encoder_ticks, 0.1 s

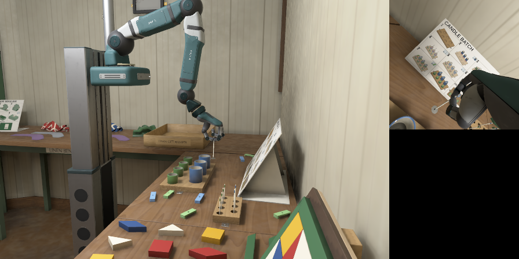R joints 7 61 128 -49 0, 476 -36 181, 4 -1 -100, 99 -12 4, 0, tips 18 38 106, 20 51 107, 7 45 64. Torso joints 977. Base. Camera 534 -1296 456, -11 98 -17, 99 11 0
2127,2747,3505,1490,2044,0,18,38,106,20,51,107,7,45,64,977,0,0,2048

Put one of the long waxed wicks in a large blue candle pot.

2038,2754,3538,1449,2051,0,19,41,104,20,47,105,7,45,64,977,0,0,2048
